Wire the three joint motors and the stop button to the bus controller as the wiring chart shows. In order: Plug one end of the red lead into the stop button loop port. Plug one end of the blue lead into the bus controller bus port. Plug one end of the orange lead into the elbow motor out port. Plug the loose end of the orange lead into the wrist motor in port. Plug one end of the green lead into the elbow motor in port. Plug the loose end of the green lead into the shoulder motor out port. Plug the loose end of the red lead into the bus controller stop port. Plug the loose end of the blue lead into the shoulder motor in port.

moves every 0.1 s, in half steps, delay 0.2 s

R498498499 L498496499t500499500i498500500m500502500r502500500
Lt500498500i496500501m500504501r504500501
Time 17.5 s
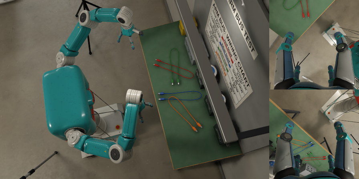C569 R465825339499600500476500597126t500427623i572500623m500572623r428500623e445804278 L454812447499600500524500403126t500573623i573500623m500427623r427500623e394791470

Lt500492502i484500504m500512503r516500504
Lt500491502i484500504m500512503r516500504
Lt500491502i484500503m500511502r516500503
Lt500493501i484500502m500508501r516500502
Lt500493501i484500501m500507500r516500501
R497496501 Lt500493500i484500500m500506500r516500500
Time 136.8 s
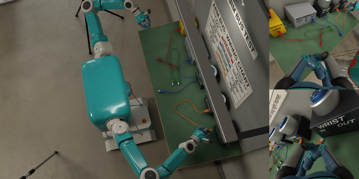C569 R566877320565541564471591472008t500508612i483500574m500529623r513500596e477826246 L482848485554568450518433428021t500494612i483500576m500459623r512500597e382825519

R495512488507454495500
R495510493502462497500t500514482
R499508497500476500500t500514483
R503502499500488500500t500514482
Rt500514481
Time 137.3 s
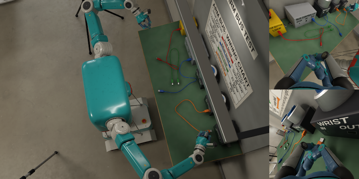C569 R565880318540534585485594469008t500508611i483500574m500529623r513500596e482832247 L482848485554568450518433428021t500494612i483500576m500459623r512500597e382825519

R500498500t500515480
hold
Rt500514482
R503496499t500514483
R510496499497500501500t500514482
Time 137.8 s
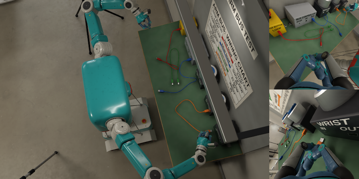C569 R565881318539534586486594469008t500508611i483500574m500530623r513500596e482833248 L482848485554568450518433428021t500494612i483500576m500459623r512500597e382825519

R516496500495498501500t500514481
R518496501495498501500t500515480
R517494503495498501500
R511496502t500514482
hold
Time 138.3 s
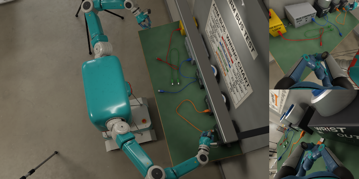C569 R569881318538537585485593466008t500508611i483500574m500530623r513500596e485833250 L482848485554568450518433428021t500494612i483500576m500459623r512500597e382825519

hold
Rt500514481
R498496499t500515480
hold
Rt500514482
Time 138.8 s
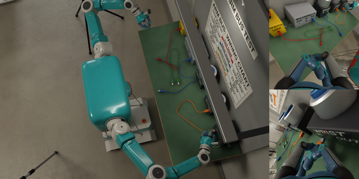C569 R570880318537538585485592465008t500508611i483500574m500529623r513500596e486832251 L482848485554568450518433428021t500494612i483500576m500459623r512500597e382825519

hold
R498498499
R497498498503496499500
R504498500505496499500t500515480
R518498506503498499500
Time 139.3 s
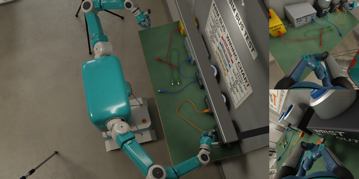C569 R569880318536538585486593465008t500508611i483500574m500529623r513500596e486833250 L482848485554568450518433428021t500494612i483500576m500459623r512500597e382825519

R519496507t500514482
R511496504
hold
Rt500514481
Rt500515480
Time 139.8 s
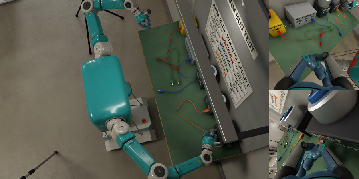C569 R572880319535536586486593466008t500508611i483500574m500529623r513500596e489834252 L482848485554568450518433428021t500494612i483500576m500459623r512500597e382825519

hold
Rt500514482
Rm500493497
Rm500508499
Rt500514481m500509499
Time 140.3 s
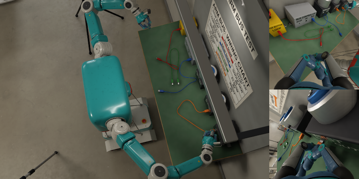C569 R572880319535537586486593466008t500508611i483500574m500530623r513500596e489834252 L482848485554568450518433428021t500494612i483500576m500459623r512500597e382825519

Rm500510500
Rt500514483m500511500
Rm500505501
Rt500514482m500501501
Rt500514481
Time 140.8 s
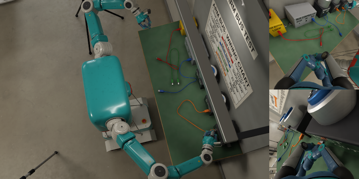C569 R573880319536536586486593466020t500509611i483500574m500542622r513500596e489834253 L482848485554568450518433428021t500494612i483500576m500459623r512500597e382825519

Rt500514480
hold
Rt500514482
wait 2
Rt500514481
R496496500494500499500t500515479
R485496503480500495500t500514480
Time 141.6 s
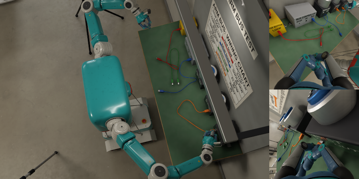C569 R573880319536536586486593466020t500508611i483500574m500542623r513500596e489834253 L482848485554568450518433428021t500494612i483500576m500459623r512500597e382825519

R472496504466502491500t500514482
R471496502458502489500
R479498497462502489500
R492504498475502492500t500514481e498464508
R504506500486500496500t500515479
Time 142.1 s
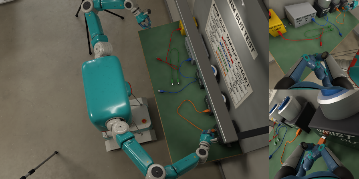C569 R568881319540555574492582443019t500509611i483500574m500541623r513500596e485824251 L482848485554568450518433428021t500494612i483500576m500459623r512500597e382825519

R516502505t500514480
R520498505t500514482
R519496504
R520494505
Rt500514481
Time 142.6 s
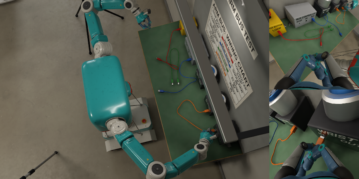C569 R570882319541561568493577436019t500509610i482500574m500541623r513500596e487822254 L482848485554568450518433428021t500494612i483500576m500459623r512500597e382825519

Rt500514480
hold
Rt500513483
R503496499 L501498498
R493488489 L502500492499504497500
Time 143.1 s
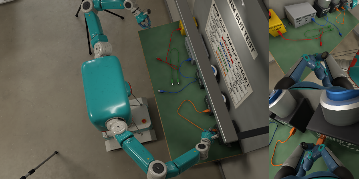C569 R571882320541561568493577436018t500510609i482500573m500541623r513500595e488822255 L482848485554568450518433428021t500494612i483500576m500459623r512500597e382825519

R478476478t500514481 L503502483499510495500
R458460464502498501500t500514481 L503504467499520490500
R444446458505496503500t500514483 L505508452497526485500
R429438463512492507500 L510514439499532478500
R418434473517486507500 L513518431501538475500
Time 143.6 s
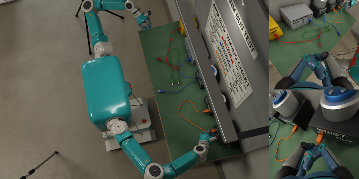C569 R565876314541560569493577437019t500509610i482500573m500541623r513500596e479819248 L483849480552564444507432427021t500494612i483500576m500459623r512500597e384823519

R412430484512480500500t500514481 L516520426503540471500
R408432490500478493500t500514480 L521520424504538470500
R405436496485480489500t500515479 L523522425508536467500
R406440498475484488500 L526524427513536466500
R410448499474486489500t500514483 L528526428517536466500e582470495
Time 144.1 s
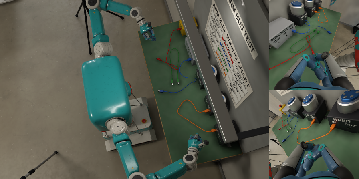C569 R542858308530556577502580440019t500509610i482500573m500541623r513500596e457817239 L488855460545553428465436431021t500494612i483500576m500459623r512500597e397815520

R423460497479490492500 L531526428520536465500e588476491
R446474496489494496500t500514482 L533526431526536464500
R468484500t500514481 L537526433531536463500
R486492501t500514480 L538530434535536465500
L540532435538536467500
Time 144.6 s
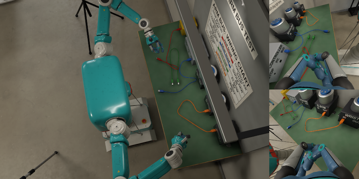C569 R523848307528567569514568428020t500509612i482500573m500541623r513500596e443818236 L496862441536555425427467440021t500494612i483500576m500459623r512500597e421808516

Rt500514483 L540534435542536467500
R498498499500500500500 L537536436542536467500e594450423
Rt500514482 L534536441538532474500
Rt500514481 L529538447533526480500
Rt500514480 L520536454521518487500
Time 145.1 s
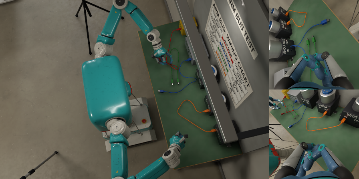C569 R522848307528567569514568428019t500509611i482500573m500541623r513500596e443818236 L506873424531570436407510466021t500494612i483500576m500459623r512500597e447797499

R500498500 L513530466513510494500
Rt500514483 L506520478506504497500
L501510487
Rt500514482 L499504495
Rt500514481
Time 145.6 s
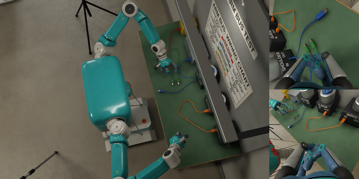C569 R522848307528567569514568428019t500509611i482500573m500541623r513500596e443818236 L511881414530577443405522480021t500494612i483500576m500459623r512500597e457794487

Rt500514480
hold
Rt500513483 L498500496
L498508483500496500500
Rt500514482 L498518471498494499500
Rt500514481 L497524466498492499500
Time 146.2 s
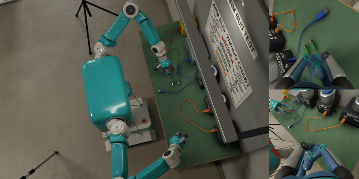C569 R522848308528567569514568428019t500509611i482500573m500541623r513500596e443818236 L511882414530577443405522479021t500494612i483500576m500459623r512500597e459794484

Rt500514480 L496524472500492500500
L497512485
Rt500514483
hold
Rt500514482
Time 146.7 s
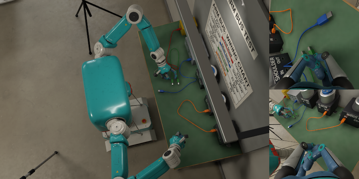C569 R522848307528567569514568428019t500509610i482500573m500541623r513500596e443818236 L510888407533577445406522474021t500494612i483500576m500459623r512500597e463791474

Rt500514481 L498500499
Rt500514480 L499510495
L497520494
Rt500513483 L499524495
L498522496
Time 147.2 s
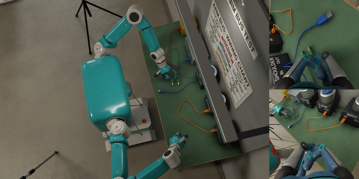C569 R522848308528567569514568428019t500509610i482500573m500541623r513500596e443818236 L510889406533577445406522474021t500494612i483500576m500459623r512500597e465792472

Rt500514482 L498512499
Rt500514481
Rt500514480
hold
Rt500514483 Lt500492493m500510501
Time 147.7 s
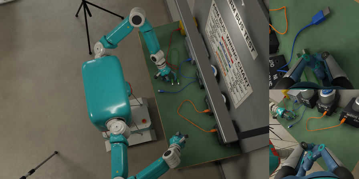C569 R522848308528567569514568428019t500509610i482500573m500541623r513500596e443818236 L510894406533577445406522474021t500494612i483500576m500459623r512500597e467794470

Lt500484479m500506503
Rt500514482 Lt500483476m500513498
Rt500514481 Lm500515496
Rt500514480 Lt500484479m500515496
Lt500485481m500514495
Rt500513483 Lm500514495
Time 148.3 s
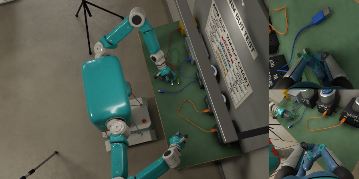C569 R522848308528567569514568428019t500509611i482500573m500541623r513500596e443818236 L510893406533577445406522474008t500492610i483500576m500470623r513500597e466794470

hold
Rt500514482
Rt500514481
Rt500514480 Lt500485483
hold
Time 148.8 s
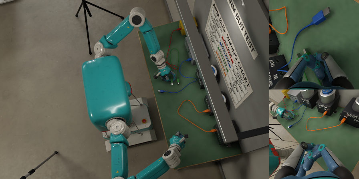C569 R522848308528567569514568428020t500509611i482500573m500541623r513500596e443818236 L510893406533577445406522474008t500492611i483500576m500471623r512500597e466794470

Rt500514483
hold
Rt500514482
Rt500514481 L498492499
Rt500514480 L498486499t500485481
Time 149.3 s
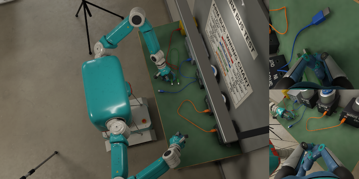C569 R522848308528567569514568428019t500509611i482500573m500541623r513500596e443818236 L510893406533577445406522474008t500492612i483500576m500471623r512500597e466794470

L496472495
Rt500513483 L492458493t500486483
L489448487498498503500t500486484
Rt500514482 L484444479497498510500
Rt500514481 L484444472494494522500
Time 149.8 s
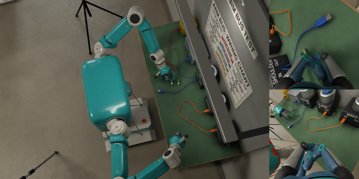C569 R522848308528567569514568428019t500509611i482500573m500541623r513500596e443818236 L509887405533577445406522474008t500492612i483500576m500471623r512500597e462789471

Rt500514480 L484446468490488536500
L485450461485486545500t500485482e505520524
Rt500514483 L486454457482486550500t500485481e514526515
L488458453480484553500e523530504
Rt500514482 L493462449480484553500t500486484
